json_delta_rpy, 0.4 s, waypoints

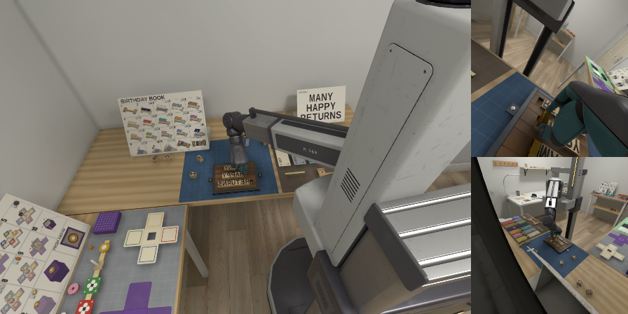R 397 326 54, -2 -8 -100, -99 12 1, 6, tips 15 27 122, 16 64 123, 7 32 71, -8 28 65, -17 31 57. Base. Camera -271 419 848, 69 -6 -72, -17 -98 -8

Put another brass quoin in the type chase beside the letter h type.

{"arm": {"position": {"x": 0.4, "y": 1.9, "z": -9.8}, "rotation": {"roll": 0.0, "pitch": -0.1, "yaw": -0.4}, "grip": 0.00, "thumb": {"thumb_x": 2.0, "thumb_y": 18.7, "thumb_z": -6.0}, "index": {"index_x": 2.7, "index_y": -18.5, "index_z": -4.9}, "middle": {"middle_x": -0.1, "middle_y": -0.1, "middle_z": -0.3}, "ring": {"ring_x": -0.1, "ring_y": 0.0, "ring_z": -1.2}, "little": {"little_x": 0.8, "little_y": -0.7, "little_z": 0.9}}, "base": {"forward": 0.1, "left": 0.0, "turn_left": 0.0}}
